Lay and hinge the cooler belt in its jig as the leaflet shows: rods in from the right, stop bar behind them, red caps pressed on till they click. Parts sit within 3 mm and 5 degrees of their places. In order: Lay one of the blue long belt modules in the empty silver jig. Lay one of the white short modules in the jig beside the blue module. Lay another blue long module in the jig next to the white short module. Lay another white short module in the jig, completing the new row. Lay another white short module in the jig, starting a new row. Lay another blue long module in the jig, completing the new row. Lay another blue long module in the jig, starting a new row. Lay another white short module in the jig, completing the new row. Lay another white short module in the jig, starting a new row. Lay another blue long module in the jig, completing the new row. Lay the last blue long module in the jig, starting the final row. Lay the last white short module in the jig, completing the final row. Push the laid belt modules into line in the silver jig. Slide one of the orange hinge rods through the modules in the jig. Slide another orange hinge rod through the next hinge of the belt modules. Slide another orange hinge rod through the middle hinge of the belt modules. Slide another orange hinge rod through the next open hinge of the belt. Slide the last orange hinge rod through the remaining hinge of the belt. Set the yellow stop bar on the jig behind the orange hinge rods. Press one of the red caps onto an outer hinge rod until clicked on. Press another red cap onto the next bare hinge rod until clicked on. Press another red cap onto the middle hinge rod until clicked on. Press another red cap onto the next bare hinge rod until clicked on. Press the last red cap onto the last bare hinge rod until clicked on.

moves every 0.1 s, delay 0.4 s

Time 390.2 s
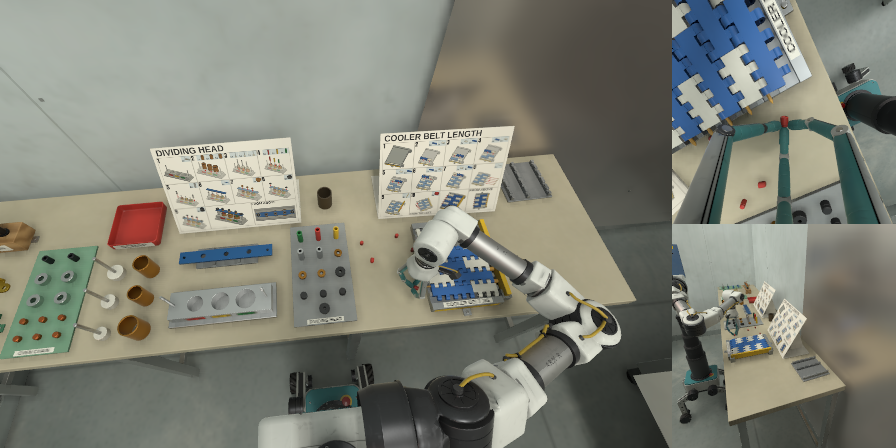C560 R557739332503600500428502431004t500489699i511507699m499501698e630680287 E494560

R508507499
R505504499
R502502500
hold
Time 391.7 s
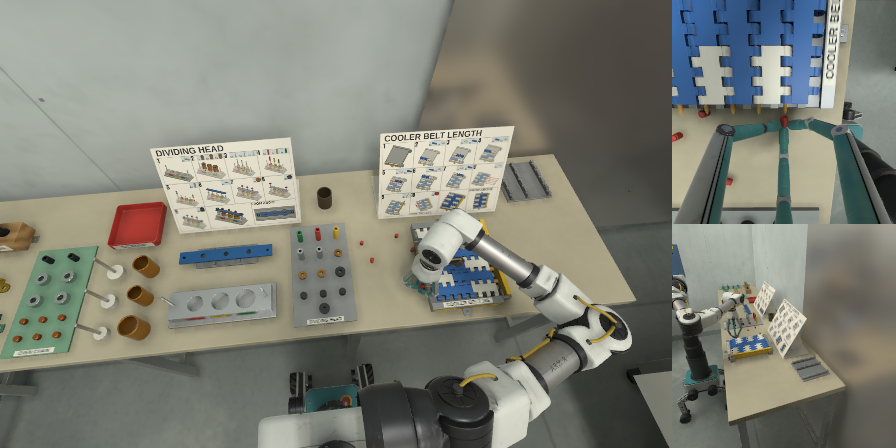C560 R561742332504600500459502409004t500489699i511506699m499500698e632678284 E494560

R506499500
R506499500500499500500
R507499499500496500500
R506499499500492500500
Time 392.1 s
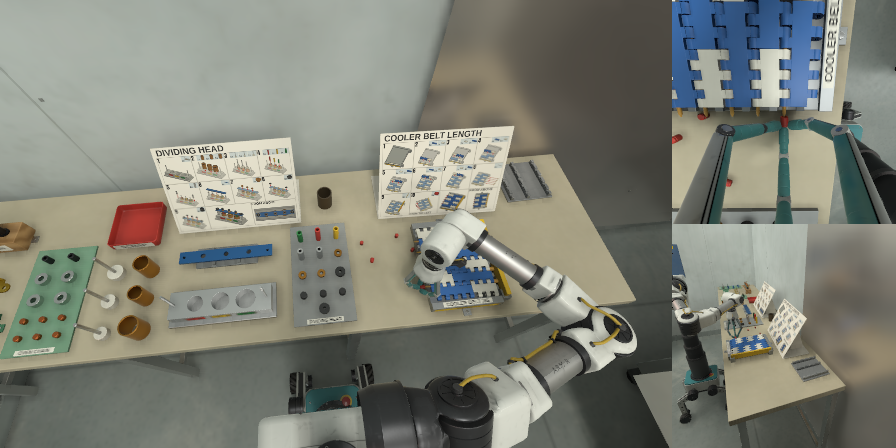C560 R562742331503600500459501409004t500489699i511506699m499500698e633676282 E494560

R506499499500487500500
R505499499500483500500
R504499499500480500500
R504499499500481500500
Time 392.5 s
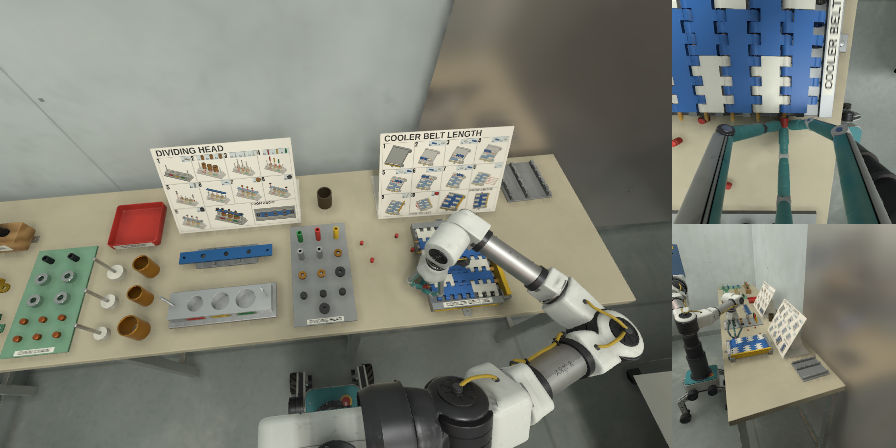C560 R565742332503600500462501407004t500489699i511507699m498500699e635675280 E494560

R504500499500484500500t500505499i499493499m503499498
R504500499500489499500m505499498
Ri501492499m506499497
R502500499500497499500
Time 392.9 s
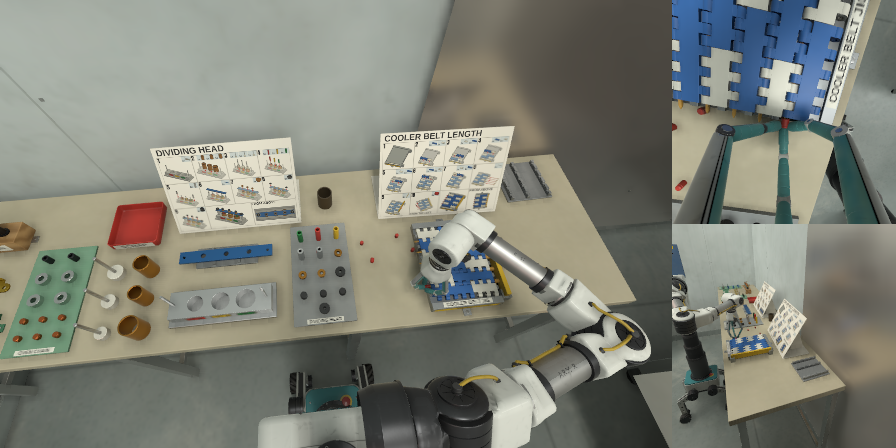C560 R567742332502600501482501402004t500489699i508508698m497500699e636673278 E494560

Rt500506498
hold
hold
R501499499500507500500
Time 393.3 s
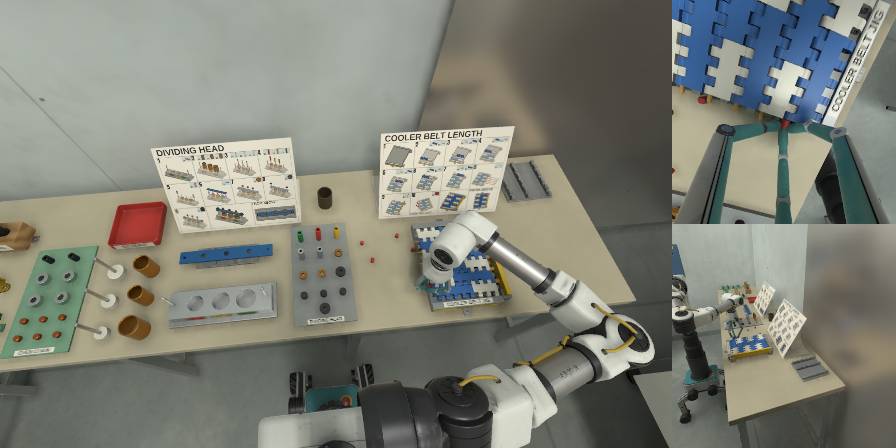C560 R568742332503600501492501400004t500488700i506508698m497500698e637673278 E494560

R499499498500514500500
R498499498500519500500i503493500m507499497
R496499497500521499500
R496499497500521499500
R495499497500519500500
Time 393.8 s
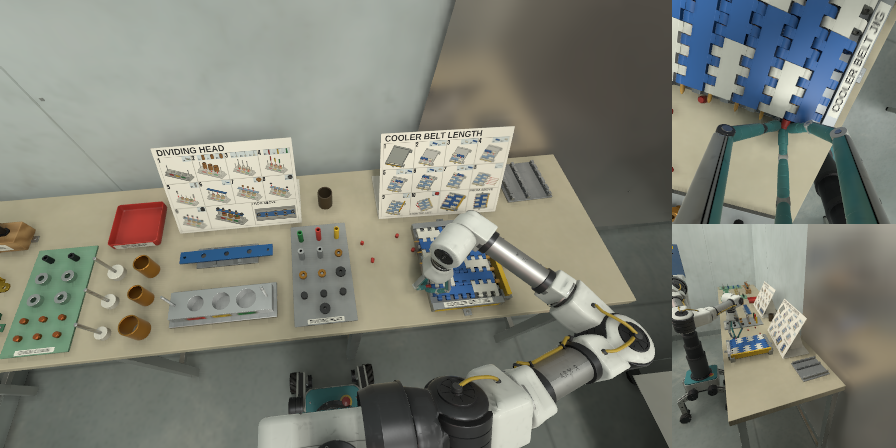C560 R568742332502600501489501401004t500489700i506508698m497500698e637673278 E494560

R496500498500513500500
R497500498i497495499m503498499
hold
hold
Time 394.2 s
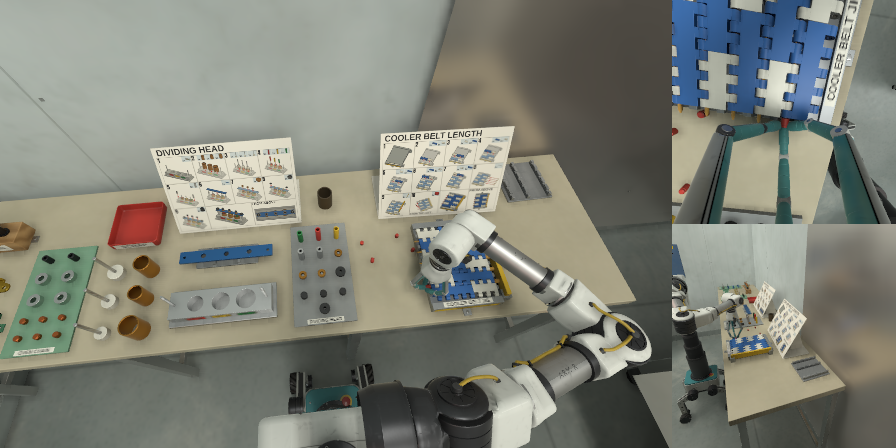C560 R567742331503600500467501406003t500489700i510506699m499501697e636674279 E494560

hold
Rt500505499i497497499m499500501
Rt500505498i496497498
Rt500506498i495496498m500499500
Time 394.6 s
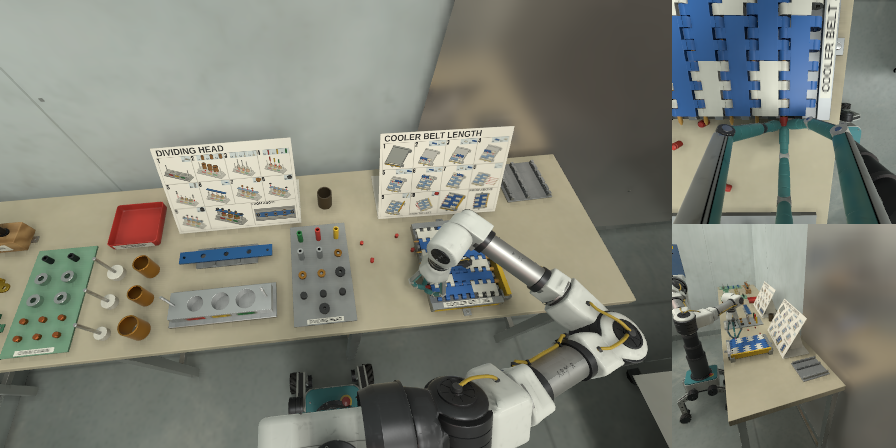C560 R566742331503600500459501409003t500489700i511505699m500500697e635674280 E494560

Rt500507498i495495498m502498499
R499499498t500505498i496496498m501498499
Rt500502499i498498499m500499500
Rt500499500i499500500m500501500
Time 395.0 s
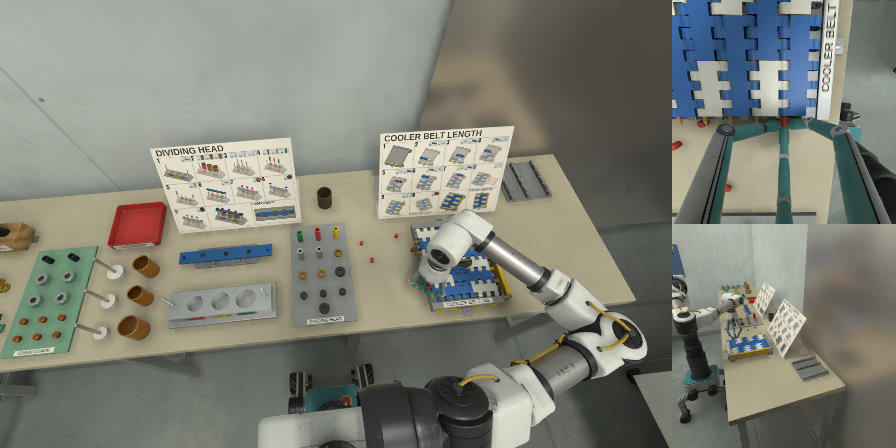C560 R565742331503600500459501409004t500489699i511506699m499501698e635674280 E494560

Ri501501500m499501500
Rt500499500i502501500m498501500
Rt500498500i503501500m497501500
Rt500497500i503501500m497502500
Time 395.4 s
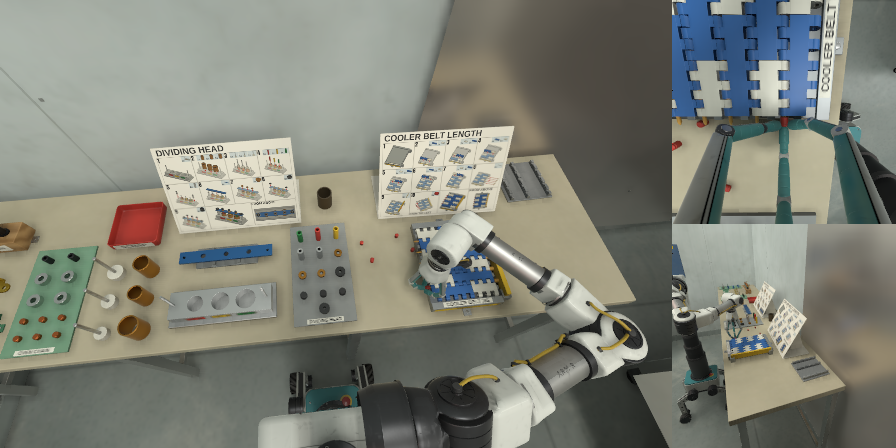C560 R565742331503600500459501409005t500488699i511506699m499501698e635674279 E494560

Rt500496500i503502500m497502500
Rt500499500i504502500
hold
Ri504501501
R498498499i504500501
